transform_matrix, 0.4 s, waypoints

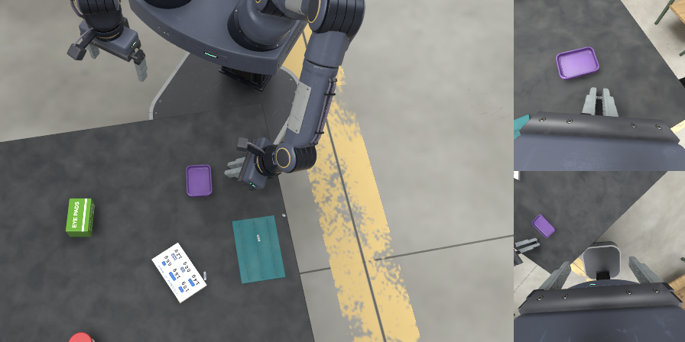R 445 -3 249, 0 0 -100, 0 -100 0, 110. L 455 277 16, 12 -63 -77, -98 -18 0, 11. Camera 995 586 1383, -38 -17 -91, -47 88 3
right matrix: 1.000 0.000 -0.002 0.445 0.000 -1.000 -0.002 -0.003 -0.002 0.002 -1.000 0.249; gripper: 0.110
left matrix: 0.139 -0.984 0.116 0.455 -0.752 -0.181 -0.633 0.277 0.644 0.000 -0.765 0.016; gripper: 0.011

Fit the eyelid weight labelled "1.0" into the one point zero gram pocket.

right matrix: 1.000 0.000 -0.001 0.445 0.000 -1.000 -0.001 -0.003 -0.001 0.001 -1.000 0.250
left matrix: 0.220 -0.957 0.189 0.484 -0.733 -0.290 -0.615 0.280 0.644 -0.003 -0.765 0.051; gripper: 0.009
